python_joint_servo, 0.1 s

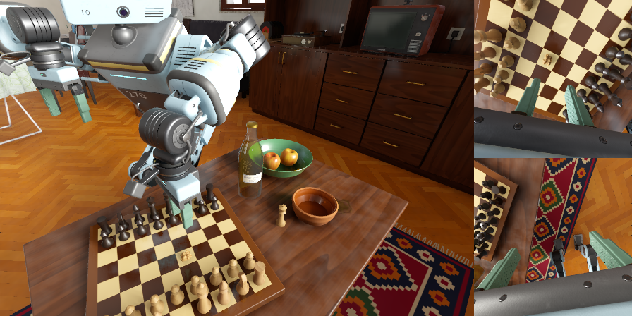R joints 146 1 -85 80 -74 98 -99, 494 69 290, 0 0 -100, 0 -100 0, 110. L joints -15 130 30 81 120 -67 -16, 582 458 141, -1 -1 -100, -48 -88 1, 40. Torso joints 207. Camera 879 707 523, -79 -31 -53, -37 93 0
right.servo_j([2.550, 0.009, -1.480, 1.391, -1.290, 1.712, -1.726])
right.gripper.move(0.110)
left.servo_j([-0.258, 2.269, 0.529, 1.409, 2.099, -1.168, -0.288])
left.gripper.move(0.040)
torso.move(0.207)

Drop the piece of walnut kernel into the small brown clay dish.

right.servo_j([2.550, 0.010, -1.479, 1.392, -1.289, 1.712, -1.725])
left.servo_j([-0.368, 2.304, 0.557, 1.324, 2.111, -1.117, -0.339])
